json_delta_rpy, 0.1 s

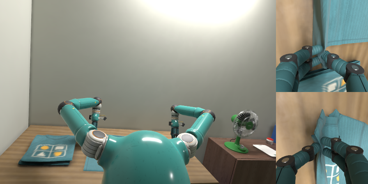R 485 -364 105, -36 2 -93, -93 4 36, 1, tips 0 -11 146, 12 6 147, -12 7 147. L 517 244 105, -36 1 -93, -93 5 36, 0, tips 0 6 146, 12 -7 147, -12 -7 146. Base. Camera -681 251 669, 96 -23 -18, -21 -97 14

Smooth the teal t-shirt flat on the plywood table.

{"right": {"position": {"x": 4.8, "y": 0.0, "z": -5.1}, "rotation": {"roll": 0.1, "pitch": 0.4, "yaw": 0.0}}, "left": {"position": {"x": 4.8, "y": -0.7, "z": -5.2}, "rotation": {"roll": -0.1, "pitch": 0.3, "yaw": 0.0}}}
